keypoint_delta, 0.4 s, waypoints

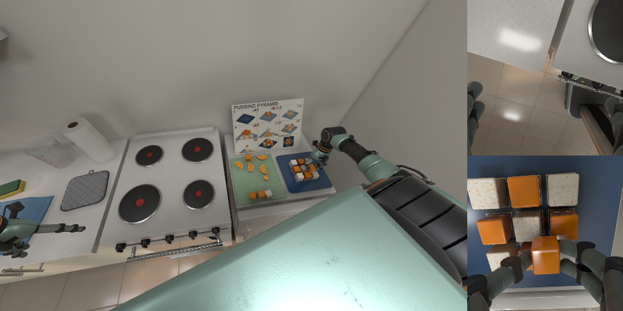R 423 716 444, 0 100 -7, 99 1 14, 26, tips 0 -21 145, 12 22 146, -12 22 146. L -567 546 75, 0 100 0, 91 0 41, 126, tips 0 75 145, 12 -74 147, -12 -74 147. Base. Head -24 54. Camera 790, 0 81 59, 100 0 0

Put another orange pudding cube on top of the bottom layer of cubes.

R500498500492500500507500502t500496500i500504500m500504500 L500500500 B500500500
